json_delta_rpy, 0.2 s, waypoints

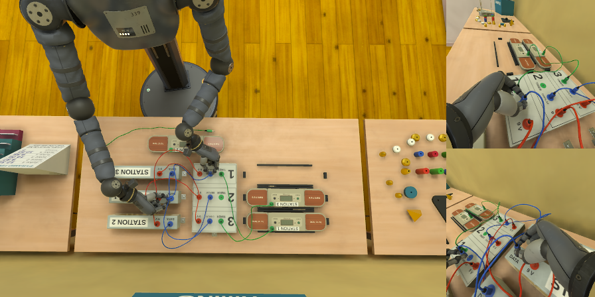R 661 -36 136, -14 67 -73, 98 19 -2, 0, tips 15 37 124, 16 59 126, 7 45 63, -10 43 56, -22 42 51. L 575 156 81, 69 -15 -71, -17 -98 5, 0, tips 15 -36 124, 16 -58 125, 6 -45 62, -10 -43 56, -22 -42 51. Base. Camera 663 196 1261, -15 3 -99, 16 99 0

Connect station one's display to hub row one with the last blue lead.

{"right": {"position": {"x": 0.5, "y": 2.0, "z": -3.2}, "rotation": {"roll": 0.0, "pitch": -0.1, "yaw": -0.1}, "thumb": {"thumb_x": 2.3, "thumb_y": 13.5, "thumb_z": -4.2}, "index": {"index_x": 2.0, "index_y": -14.4, "index_z": -5.1}, "middle": {"middle_x": 0.0, "middle_y": 0.1, "middle_z": 0.0}, "ring": {"ring_x": -0.2, "ring_y": 0.3, "ring_z": -0.1}, "little": {"little_x": 0.7, "little_y": -0.9, "little_z": 0.5}}, "left": {"position": {"x": 0.0, "y": -0.1, "z": 0.1}, "thumb": {"thumb_x": 0.8, "thumb_y": -11.9, "thumb_z": -4.3}, "index": {"index_x": 1.6, "index_y": 11.2, "index_z": -4.1}, "middle": {"middle_x": 0.0, "middle_y": -0.1, "middle_z": 0.0}, "ring": {"ring_x": -0.5, "ring_y": 0.4, "ring_z": -0.3}, "little": {"little_x": 0.4, "little_y": 0.0, "little_z": -0.1}}}
